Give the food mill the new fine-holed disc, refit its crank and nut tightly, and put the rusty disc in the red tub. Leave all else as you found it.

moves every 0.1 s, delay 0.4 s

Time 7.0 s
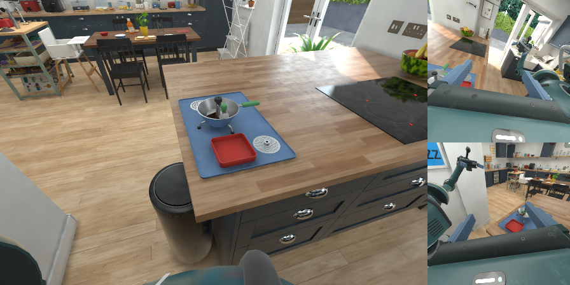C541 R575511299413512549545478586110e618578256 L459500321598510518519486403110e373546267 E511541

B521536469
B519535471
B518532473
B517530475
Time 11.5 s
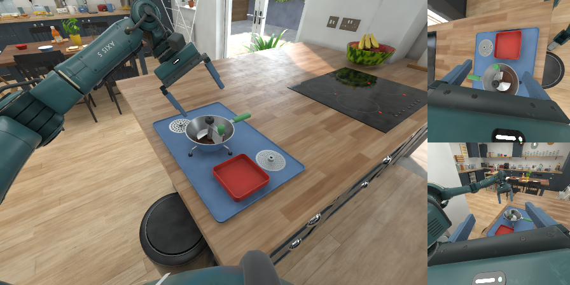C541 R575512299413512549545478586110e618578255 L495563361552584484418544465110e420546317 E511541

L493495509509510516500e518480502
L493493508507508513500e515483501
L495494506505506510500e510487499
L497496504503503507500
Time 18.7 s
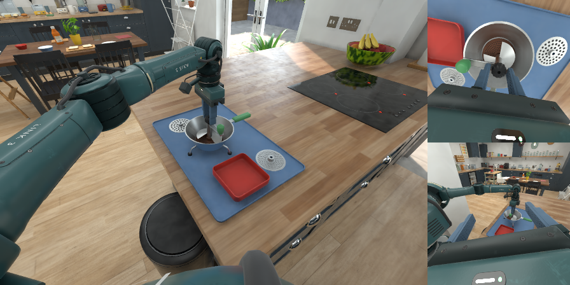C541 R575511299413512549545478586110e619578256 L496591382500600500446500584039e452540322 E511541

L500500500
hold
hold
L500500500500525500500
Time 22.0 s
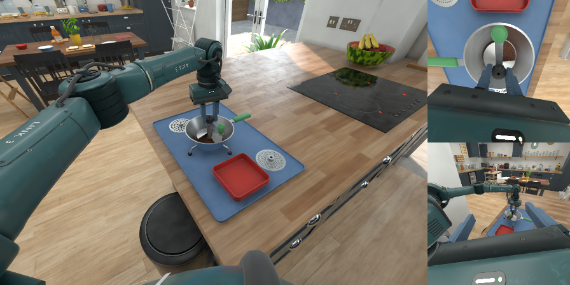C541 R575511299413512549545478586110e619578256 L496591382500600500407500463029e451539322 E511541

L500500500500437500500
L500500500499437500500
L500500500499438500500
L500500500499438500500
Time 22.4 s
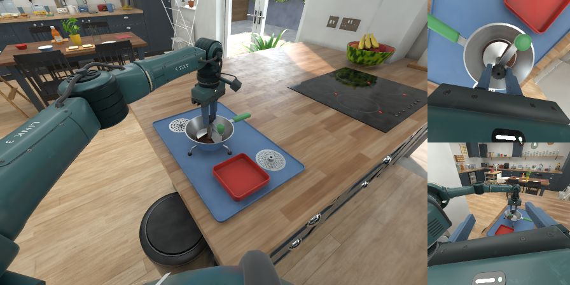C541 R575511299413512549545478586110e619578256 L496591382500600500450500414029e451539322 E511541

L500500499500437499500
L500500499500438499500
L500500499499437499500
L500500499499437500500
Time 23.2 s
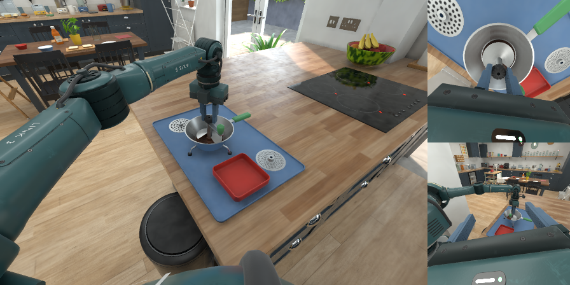C541 R575511299413512549545478586110e619578255 L496591383500600500596501471029e452539322 E511541

L502500499500438499500
L502499499500437499500
L502499500500437499500
L502500500500438499500
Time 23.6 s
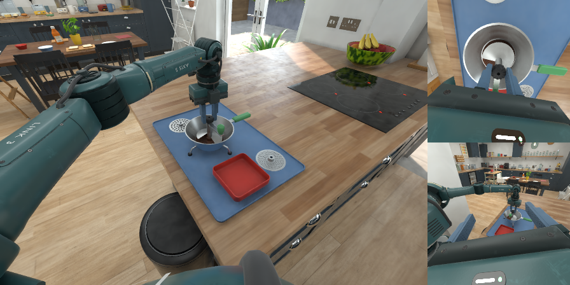C541 R575511299413512549545478586110e619578255 L495591383500600500582500557029e452539322 E511541

L502500500500438499500
L502500500500441499510
L501500500500462499500
L501500501500485500500
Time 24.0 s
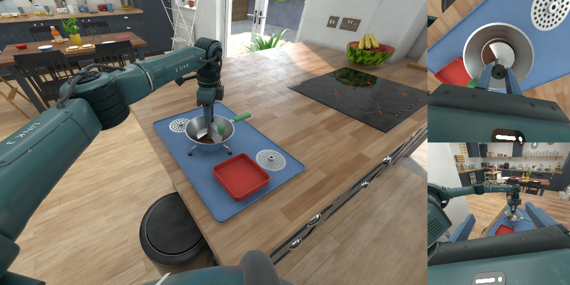C541 R575511299413512549545478586110e619578256 L496591382500600500507500600029e452539322 E511541

hold
L500499500
hold
hold
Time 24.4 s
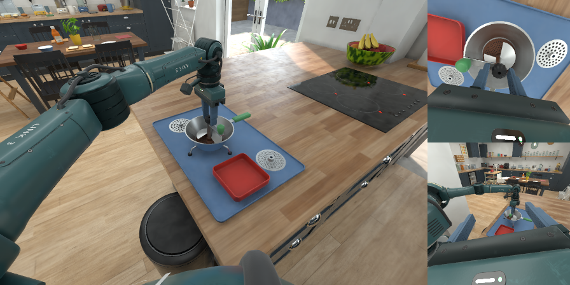C541 R575511299413512549545478586110e618578256 L496591382500600500444500583039e452540322 E511541

hold
L500500500500523500500
L500500500500546500500
L500500500500557500500
L500500500500558500500
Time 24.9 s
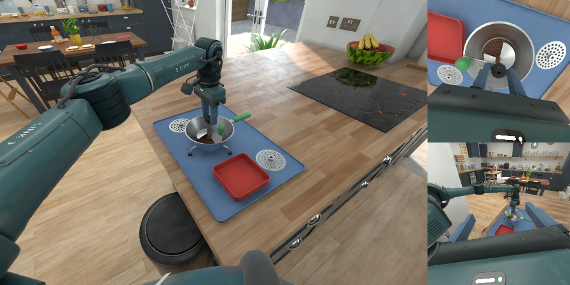C541 R575511299413512549545478586110e619578256 L496591382500600500443500582039e452540322 E511541

L500500500501557500500
L500500500501557500500
L500500500500558500500
L500500500500557500500
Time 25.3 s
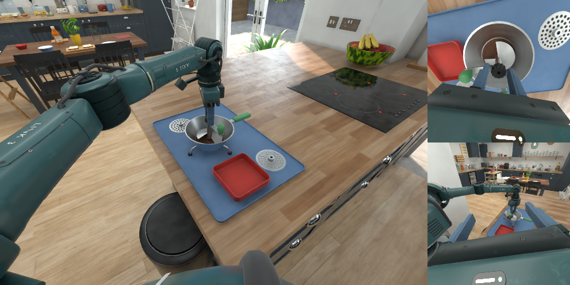C541 R575511299413512549545478586110e619578256 L496591382500600500491500600039e452539322 E511541

L500500500500557500500
L500500500500557500500
L500500500500558500500
L500501500500558500500
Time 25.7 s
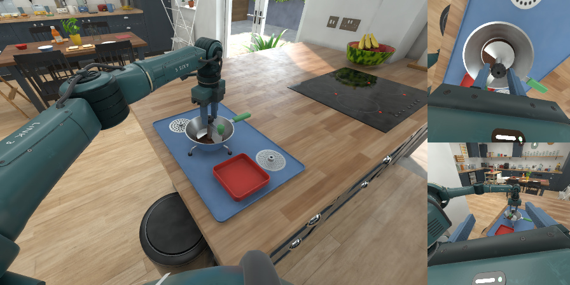C541 R575511299413512549545478586110e619578256 L496591382500600500567500574039e452539322 E511541

L500500500500557500500
L500500500500557500500
L500500500501557500500
L500500500501557500500
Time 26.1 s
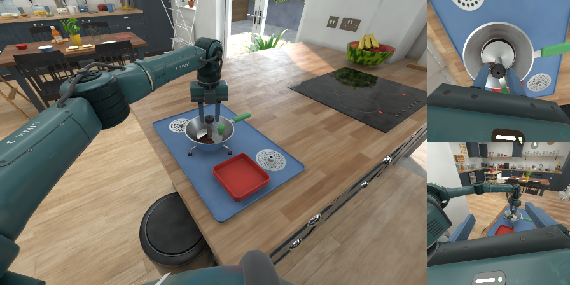C541 R575511299413512549545478586110e619578256 L496591382500600500600500501039e452539322 E511541

L500500501500557500500
L500500500500557500500
L500500500500557500500
L499500500500558500500
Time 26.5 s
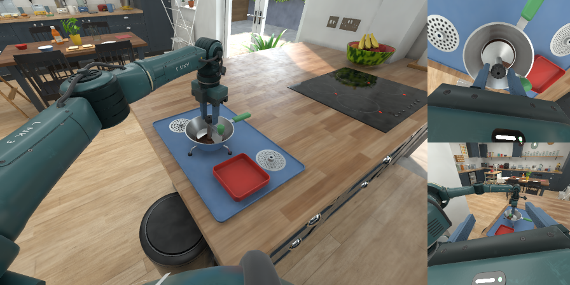C541 R575511299413512549545478586110e619578256 L496591382500600500569500427039e452539322 E511541

L500500500500558500500
L500500500500557500500
L500500500500557500500
L500500500500553500484
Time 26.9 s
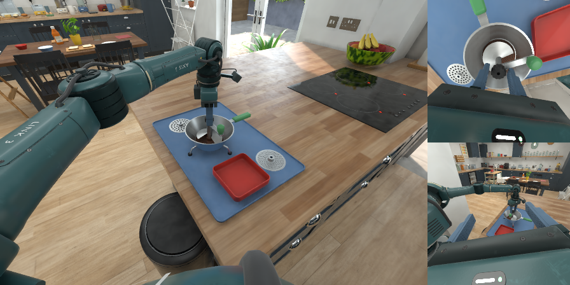C541 R575511299413512549545478586110e619578256 L496591382500600500494500400039e451539322 E511541

L500500500500534500500
L500500500500514500500
hold
L501500500500496500500
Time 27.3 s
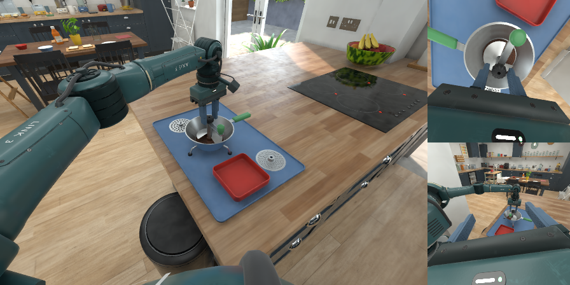C541 R575511299413512549545478586110e619578256 L496591382500600500422500437039e451538322 E511541

L501500500500475500493
L500500500500452500504
L500500500500440500500
L500500500500438500500
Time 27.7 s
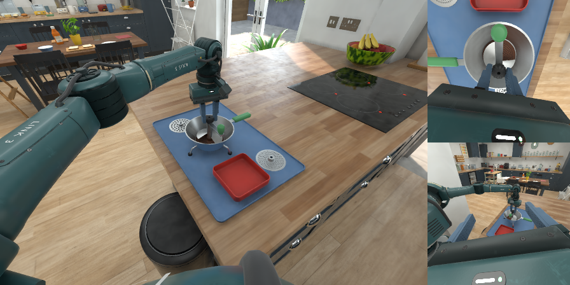C541 R575511299413512549545478586110e619578256 L496591382500600500407500464029e451538322 E511541

L500500500500438500500
L500500500500438500500
L500500500500437500500
L501500500500437500500
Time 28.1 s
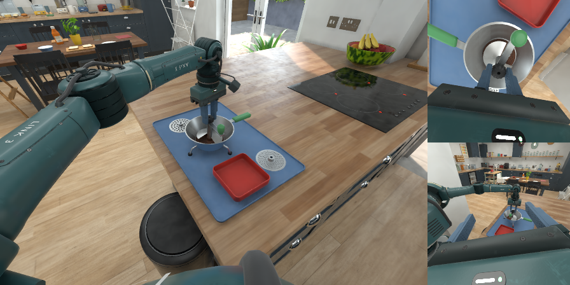C541 R575511299413512549545478586110e619578256 L496591382500600500441500420029e451538322 E511541

L501500500500437499500
L500500500500438499500
L500500500500437499500
L501500500500437499500
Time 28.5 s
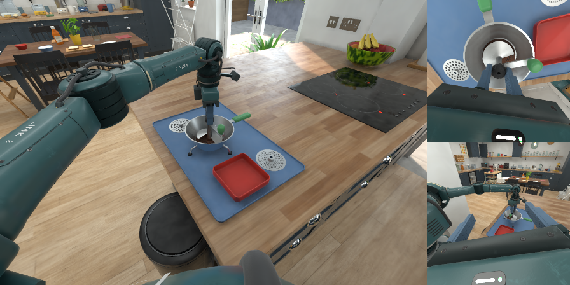C541 R575511299413512549545478586110e619578256 L496591382500600500525500403029e451539322 E511541

L501500500500438499500
L501500500500438499500
L501500500500437499500
L501500500500437499500
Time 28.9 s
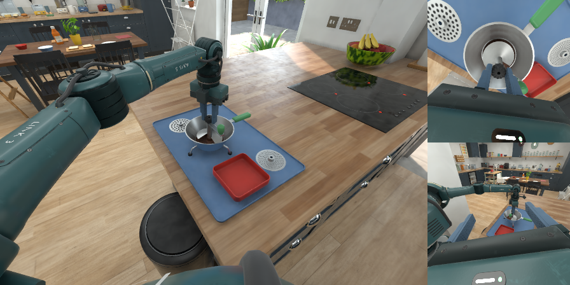C541 R575511299413512549545478586110e619578256 L496591382499600500592501460029e452539322 E511541

L501500500500437499500
L501500500500438499500
L501500500500438499500
L501500500500437499500
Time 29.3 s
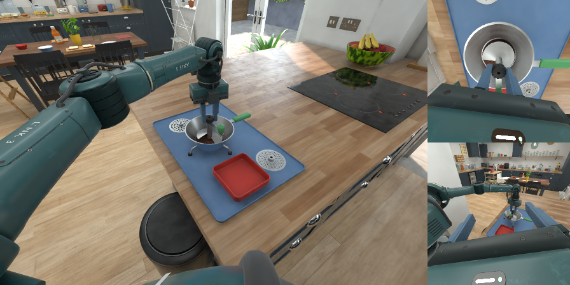C541 R575511299413512549545478586110e619578256 L496591382499600500589501547029e452539322 E511541

Re500500500 L501500500500437499500e499505500
L501500500500442500510
L501500500500462500500
L500500501
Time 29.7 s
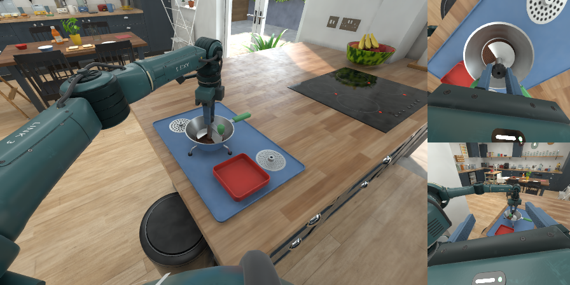C541 R575511299413512549545478586110e619578256 L496591382500600500519500598029e452539322 E511541

hold
hold
hold
L500500500500525500500
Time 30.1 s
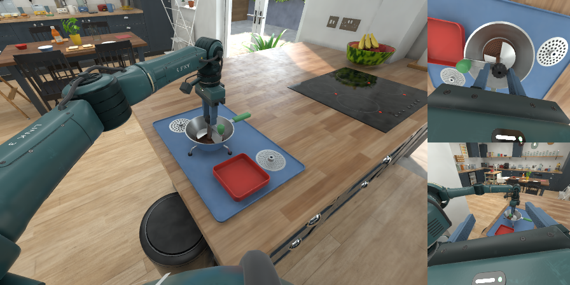C541 R575511299413512549545478586110e619578256 L496591382500600500446500584039e452540322 E511541

L500500500500550500500
L500500500500561500500
L500500500501562500500
L500500500501562500500
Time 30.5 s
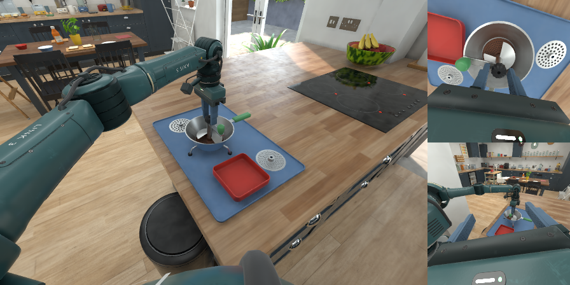C541 R575511299413512549545478586110e619578256 L496591382500600500444500583039e452540322 E511541

L499499500500563500500
L499499500500563500500
L500500500500563500500
L500500500500562500500
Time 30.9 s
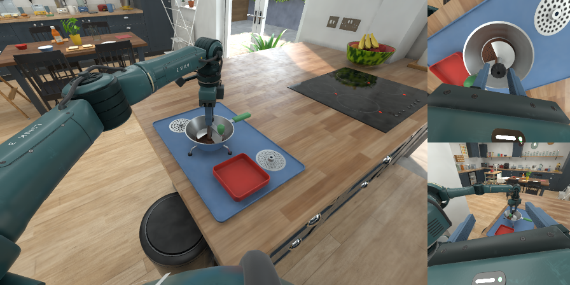C541 R575511299413512549545478586110e619578256 L496591382500600500519500598039e452540322 E511541

L500500500500562500500
L500500500501562500500
L500500500501563500500
L500500500500562500500
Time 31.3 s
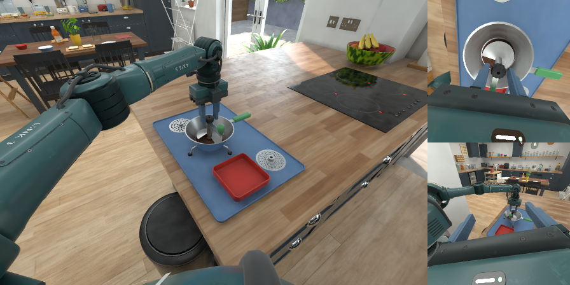C541 R575511299413512549545478586110e619578256 L496591382500600500589500546039e452539322 E511541

L500500500500562500500
L500500500500563500500
L500500500500562500500
L500500500500562500500
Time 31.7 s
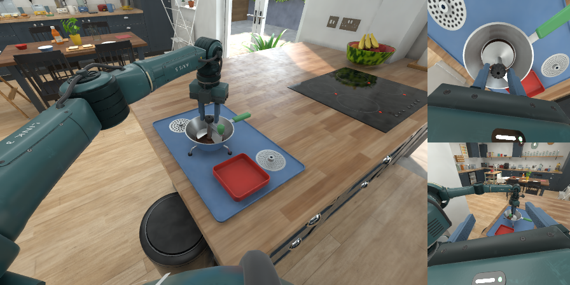C541 R575511299413512549545478586110e619578256 L496591382500600500591500460039e452539322 E511541

L500500500500562500500
L500500500500562500500
L500500500500563500500
L500500500500562500500
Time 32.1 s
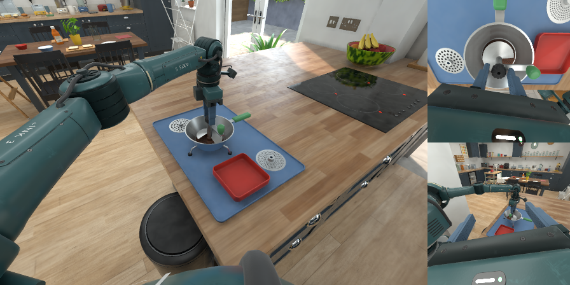C541 R575511299413512549545478586110e619578256 L496591382500600500526500403039e452539322 E511541

L500500500500562500500
L500500500500562500500
L500500500500559500484
L500501500500538500500
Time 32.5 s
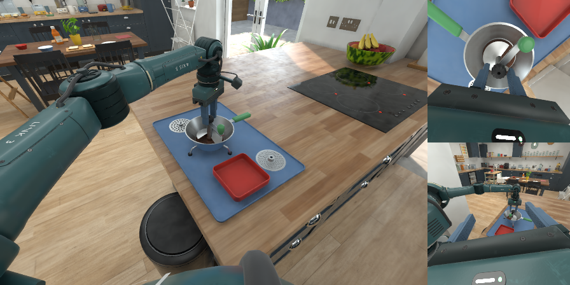C541 R575511299413512549545478586110e619578256 L496591382500600500441500419039e452539322 E511541

L500501500500515500500
hold
L501500500500496500500
L500500500500475500493
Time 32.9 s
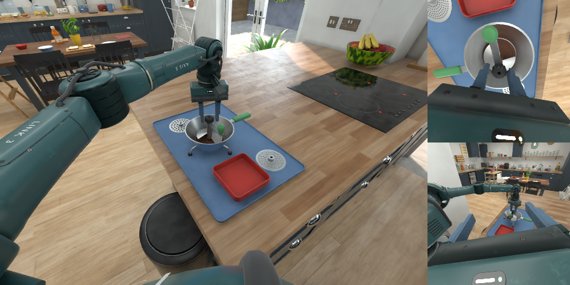C541 R575511299413512549545478586110e619578256 L496591382500600500400500494037e452538322 E511541

L500500500500452500504
L500500500500440500500
L500500500500438500500
L500500500500437500500
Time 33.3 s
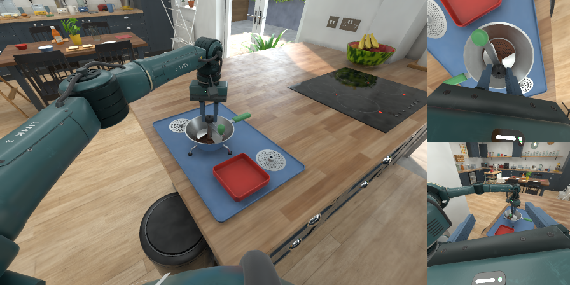C541 R575511299413512549545478586110e619578256 L496591382500600500400500505029e452538322 E511541

L500500500500437500500
L500500500500437500500
L501500500500437500500
L501500500500438499500
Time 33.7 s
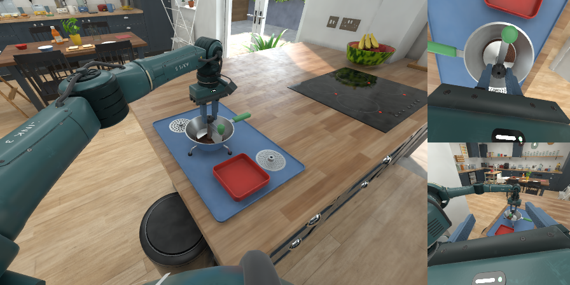C541 R575511299413512549545478586110e619578256 L496591382500600500424500435029e452538322 E511541

L500500500500438499500
L500500500500438500500
L500500500500437500500
L501500500500437500500
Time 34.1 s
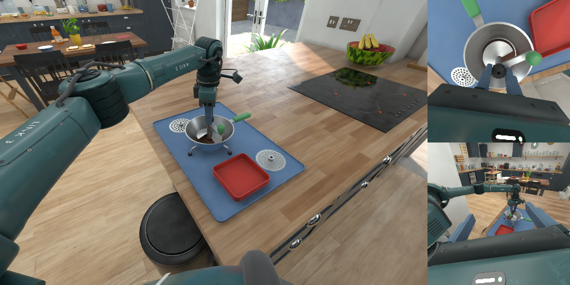C541 R575511299413512549545478586110e619578256 L496591382499600500504500400029e452539322 E511541

L501500500500438499500
L501500500500437499500
L501500500500437500500
L501500500500437500500
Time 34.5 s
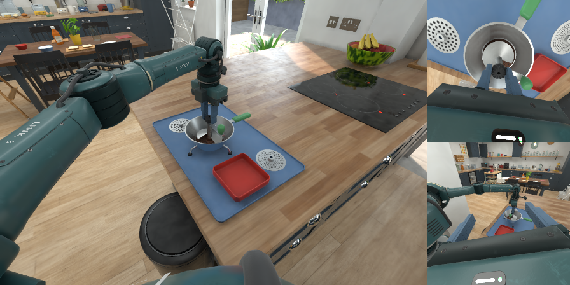C541 R575511299413512549545478586110e619578256 L496590382499600500581501441029e452539322 E511541

L501500500500437499500
L500500500500438499500
L501500500500438499500
L501500500500437500500
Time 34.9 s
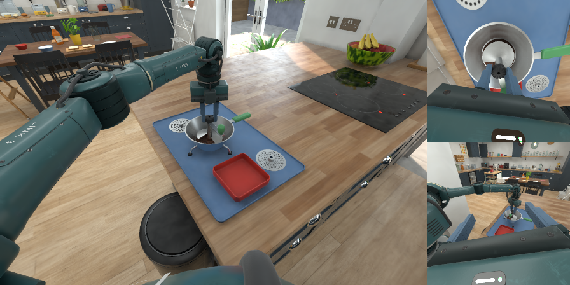C541 R575511299413512549545478586110e619578256 L496590382499600500596501526029e452539322 E511541

L501500500500437500500
L501500500500437499500
L501500500500441499510
L501500500500462500500
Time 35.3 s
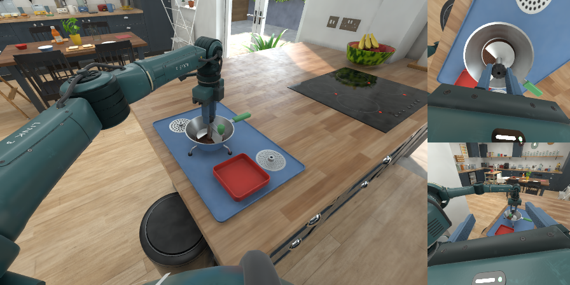C541 R575511299413512549545478586110e619578256 L496590382500600500540500592029e452539322 E511541

L500500501500485500500
hold
hold
hold
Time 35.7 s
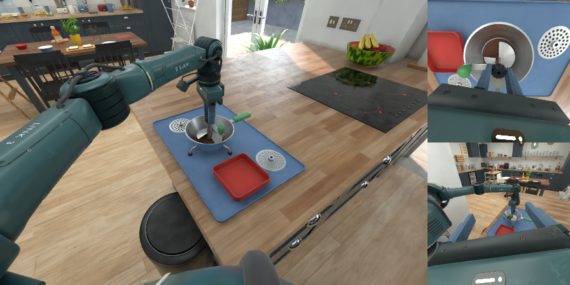C541 R575511299413512549545478586110e619578256 L496590382500600500455500589034e452539322 E511541

hold
L500500500500524500500
L499500500500549500500
L500500500501561500500
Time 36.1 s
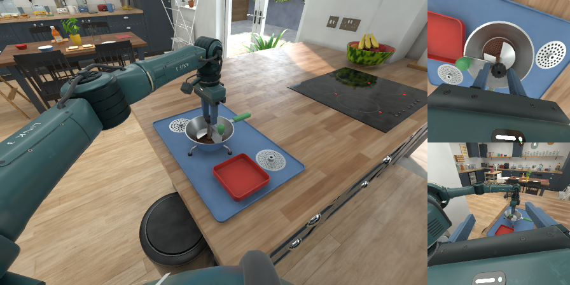C541 R575511299413512549545478586110e619578256 L496590382500600500443500582039e452539322 E511541

L500500500501561500500
L500500500500561500500
L499500500500560501500
L500500500500561500500
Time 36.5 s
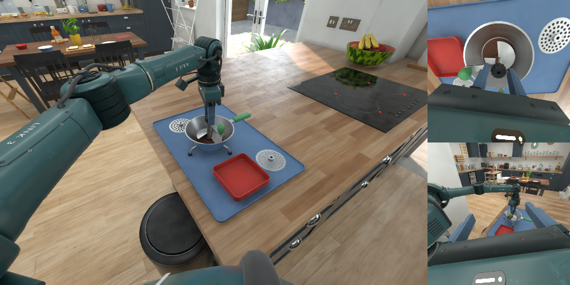C541 R575511299413512549545478586110e619578256 L496590382500600500484500599039e452539322 E511541

L500500500500561500500
L500500500500561500500
L501500500501561500500
L501500500501562500500
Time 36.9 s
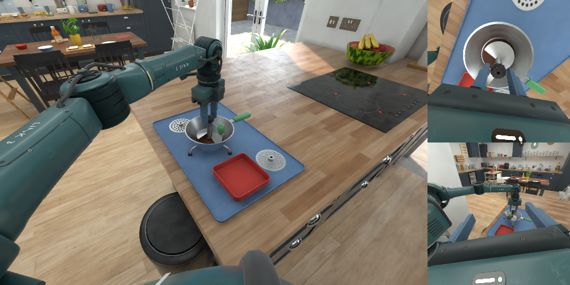C541 R575511299413512549545478586110e619578255 L496590382500600500565500576039e452539322 E511541

L500500500500561500500
L499500500500561500500
L500500500500561500500
L500500500500561500500
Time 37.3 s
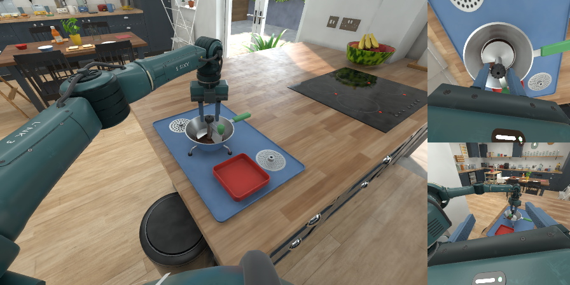C541 R575511299413512549545478586110e619578256 L496590382500600500600500498039e452539322 E511541

L500500500500561500500
L500500500500561500500
L500500500500561500500
L500500500500562500500
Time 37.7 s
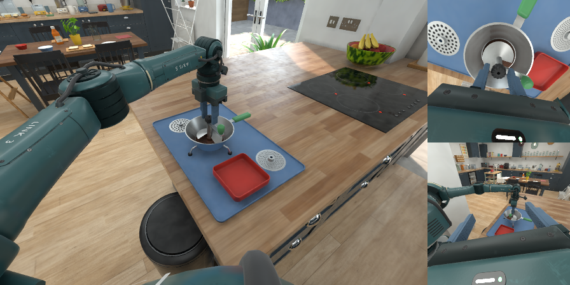C541 R575511299413512549545478586110e619578256 L496590382500600500562500422039e452539322 E511541

L500500500500561500500
L500500500500561500500
L500500500500561500500
L500500500500561500500
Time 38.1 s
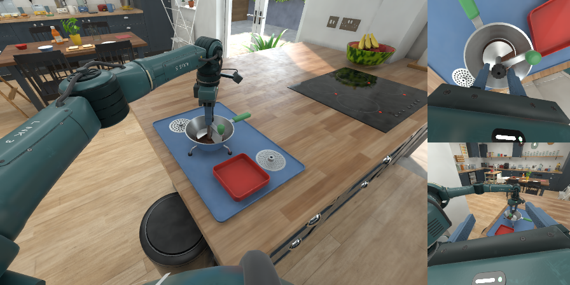C541 R575511299413512549545478586110e619578256 L496590382500600500480500402039e452538322 E511541

L500500500500561500500
L500500500500562500500
L500500500500558500484
L500500500500537500500
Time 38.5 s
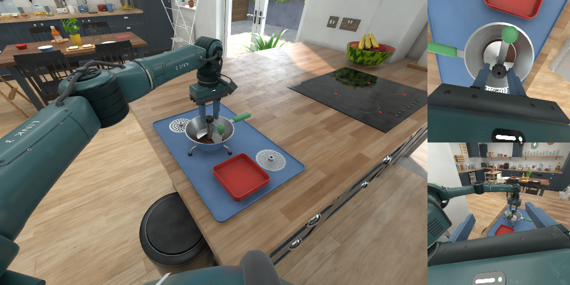C541 R575511299413512549545478586110e619578256 L496590382500600500412500453039e452538322 E511541

L500500500500514500500
hold
L501500500500496500500
L500500500500475500500
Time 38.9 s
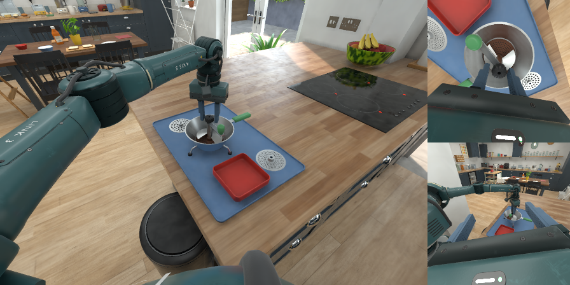C541 R575511299413512549545478586110e619578256 L496590382500600500406500533035e452538322 E511541

L500500500500453500494
L500500500500441500500
L500500500500439500500
L501500500500439500500
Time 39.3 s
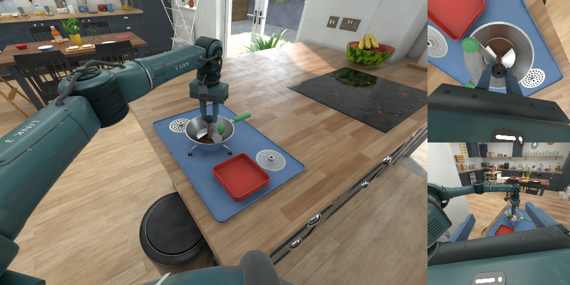C541 R575511299413512549545478586110e619578256 L496590382500600500406500533028e452538322 E511541

L500500500500439500500
L500500500500439500500
L500500500500439499500
L500500500500439499500
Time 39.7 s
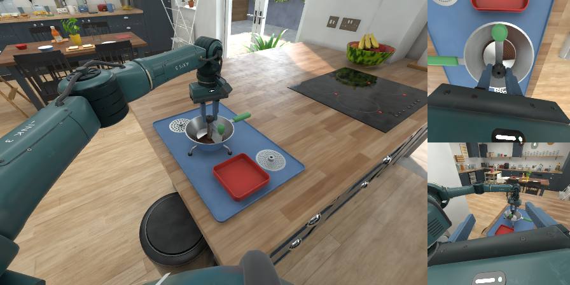C541 R575511299413512549545478586110e619578256 L496590382500600500412500453028e452538322 E511541

L501500500500439500500
L501500500500439500500
L501500500500439500500
L500500500500439499500
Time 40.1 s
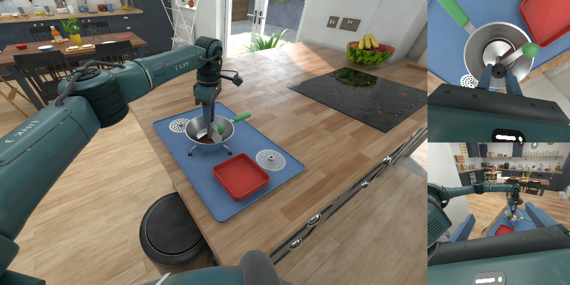C541 R575511299413512549545478586110e619578256 L496590382500600500480500402028e452538322 E511541

L500500500500439499500
L500500500500439499500
L501500500500439500500
L501500500500439499500
